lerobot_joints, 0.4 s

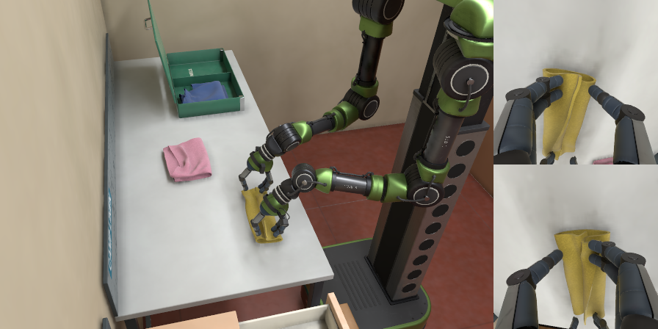R joints -21 -8 103 -25 -50 -146, 497 -108 845, 17 0 -98, -98 8 -17, 38, tips 0 -28 146, 12 27 147, -12 27 147. L joints -21 -6 100 -23 -49 -149, 507 100 841, 17 0 -99, 99 3 17, 38, tips 0 28 146, 12 -27 147, -12 -27 147. Torso joints 698. Base. Camera 814 1033 1953, -19 -74 -65, -97 24 1
{"right_j1.pos": -21.1, "right_j2.pos": -8.0, "right_j3.pos": 102.5, "right_j4.pos": -25.1, "right_j5.pos": -50.1, "right_j6.pos": -145.7, "right_grip.pos": 30, "right_thumb_x.pos": 0.0, "right_thumb_y.pos": -28.2, "right_thumb_z.pos": 145.8, "right_index_x.pos": 11.5, "right_index_y.pos": 26.9, "right_index_z.pos": 146.8, "right_middle_x.pos": -11.5, "right_middle_y.pos": 26.9, "right_middle_z.pos": 146.5, "left_j1.pos": -21.2, "left_j2.pos": -6.2, "left_j3.pos": 100.4, "left_j4.pos": -22.8, "left_j5.pos": -49.0, "left_j6.pos": -149.3, "left_grip.pos": 30, "left_thumb_x.pos": 0.0, "left_thumb_y.pos": 28.1, "left_thumb_z.pos": 145.8, "left_index_x.pos": 11.5, "left_index_y.pos": -26.8, "left_index_z.pos": 146.7, "left_middle_x.pos": -11.5, "left_middle_y.pos": -26.9, "left_middle_z.pos": 146.8, "t1.pos": 697.6, "forward.pos": 0.0, "left.pos": 0.0, "turn_left.pos": 0.0}

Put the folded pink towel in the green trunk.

{"right_j1.pos": -21.3, "right_j2.pos": -8.7, "right_j3.pos": 105.4, "right_j4.pos": -24.4, "right_j5.pos": -52.1, "right_j6.pos": -146.7, "right_grip.pos": 30, "right_thumb_x.pos": 0.0, "right_thumb_y.pos": -28.3, "right_thumb_z.pos": 145.8, "right_index_x.pos": 11.5, "right_index_y.pos": 26.8, "right_index_z.pos": 146.7, "right_middle_x.pos": -11.5, "right_middle_y.pos": 27.5, "right_middle_z.pos": 146.4, "left_j1.pos": -20.4, "left_j2.pos": -3.9, "left_j3.pos": 98.6, "left_j4.pos": -22.0, "left_j5.pos": -49.2, "left_j6.pos": -150.5, "left_grip.pos": 30, "left_thumb_x.pos": 0.0, "left_thumb_y.pos": 28.2, "left_thumb_z.pos": 145.7, "left_index_x.pos": 11.5, "left_index_y.pos": -26.7, "left_index_z.pos": 146.6, "left_middle_x.pos": -11.5, "left_middle_y.pos": -26.9, "left_middle_z.pos": 146.7, "t1.pos": 697.6, "forward.pos": 0.0, "left.pos": -0.2, "turn_left.pos": 0.0}
